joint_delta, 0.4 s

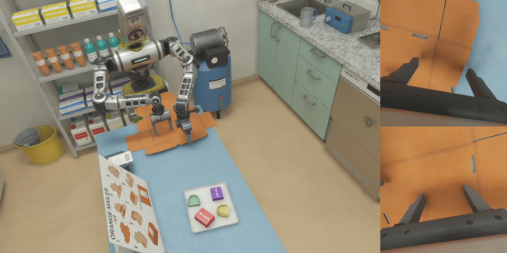R joints 80 18 -93 94 70 -83 -99, 457 -26 16, 18 -1 -98, -6 -100 0, 80. L joints 93 4 -116 45 -67 77 123, 570 70 36, -5 0 -100, 100 -6 -5, 100. Torso joints 399. Base. Camera 1748 -256 1165, -72 22 -66, 38 92 -11

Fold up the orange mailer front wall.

R490497493491494510498501 L495520492554489472530500 B500500500
